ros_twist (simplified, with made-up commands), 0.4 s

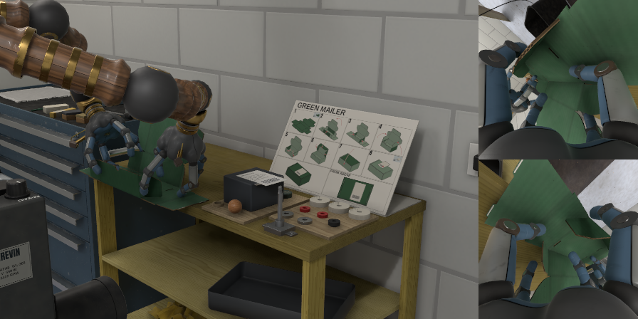R 742 -101 38, -2 41 -91, -5 91 41, 74, tips 0 -46 178, 90 0 179, 0 47 179, -89 0 179. L 739 137 49, 4 -74 -68, -3 68 -74, 74, tips 0 43 179, 91 7 179, 0 -50 179, -76 5 179. Base. Camera -244 -1490 573, 64 72 -27, 74 -67 0

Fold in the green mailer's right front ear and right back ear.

right_twist: {linear: {x: 0.000, y: -0.001, z: 0.000}, angular: {x: 0.00, y: 0.00, z: 0.00}}
right_gripper: {position: 0.080}
right_thumb: {thumb_x: 0.000, thumb_y: -0.003, thumb_z: 0.004}
right_index: {index_x: 0.000, index_y: 0.000, index_z: 0.000}
right_middle: {middle_x: 0.000, middle_y: 0.000, middle_z: 0.000}
right_ring: {ring_x: 0.000, ring_y: 0.000, ring_z: 0.000}
left_twist: {linear: {x: 0.000, y: 0.000, z: 0.000}, angular: {x: 0.00, y: 0.00, z: 0.00}}
left_gripper: {position: 0.088}
left_thumb: {thumb_x: 0.000, thumb_y: 0.004, thumb_z: 0.001}
left_index: {index_x: -0.005, index_y: -0.002, index_z: 0.002}
left_middle: {middle_x: 0.000, middle_y: 0.000, middle_z: 0.000}
left_ring: {ring_x: 0.017, ring_y: -0.007, ring_z: -0.001}
cmd_vel: {linear: {x: 0.000, y: 0.000}, angular: {z: 0.000}}
